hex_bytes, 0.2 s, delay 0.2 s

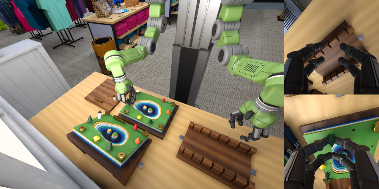R -123 539 481, 13 98 -12, 67 0 75, 7, tips 19 -11 145, 18 12 145, -18 5 143, -18 -5 143. L 347 491 250, 0 100 0, 26 1 -97, 34, tips 18 25 147, 18 -25 147, -18 -24 146, -18 24 146. Base. Camera 622, -7 71 70, 100 10 0

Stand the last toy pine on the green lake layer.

8017F9809800800800FFF800800800800800800800800800800800800800800800800800800BC9800800800800800800800800800800800800800800800
